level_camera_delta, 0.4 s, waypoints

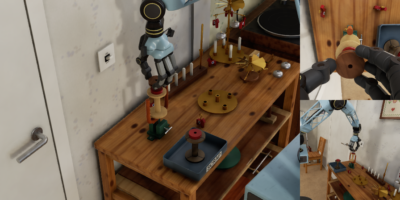R -21 976 1448, 0 100 0, 76 0 -65, 49, tips 0 -36 175, 30 18 177, 0 36 178, -30 20 178. Camera 1223, -3 59 80, 100 4 0

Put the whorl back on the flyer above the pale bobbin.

R501507500500500500485t500525492i500490496m500483496r500484494
